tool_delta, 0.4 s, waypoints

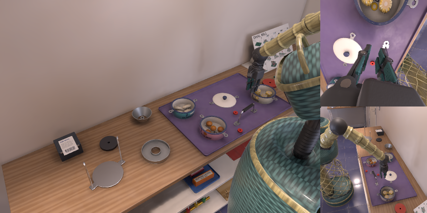R 545 938 1270, 1 100 0, 45 0 -90, 24. Base. Camera 1087, -2 65 76, 100 3 0

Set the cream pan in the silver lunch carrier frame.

R539499521501500566500 B500500500
